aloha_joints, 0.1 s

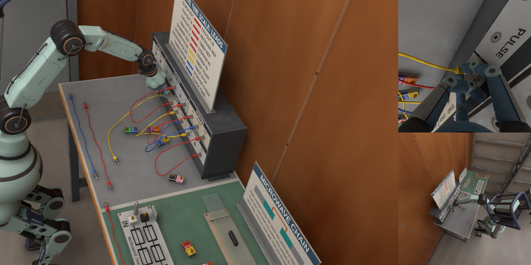R joints -11 22 91 -11 30 17, 613 103 105, 47 2 -88, 88 3 47, 19, tips 0 28 101, 11 -5 140, -11 -6 140. Torso joints 218. Base. Camera -18 -1400 1418, 36 64 -68, 92 -36 16
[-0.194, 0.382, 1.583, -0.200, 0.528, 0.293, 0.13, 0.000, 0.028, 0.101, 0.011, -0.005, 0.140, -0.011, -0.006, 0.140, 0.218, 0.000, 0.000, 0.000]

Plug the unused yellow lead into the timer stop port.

[-0.193, 0.394, 1.566, -0.200, 0.526, 0.292, 0.02, 0.000, 0.028, 0.101, -0.008, -0.001, 0.131, 0.008, -0.001, 0.132, 0.218, 0.000, 0.000, 0.000]
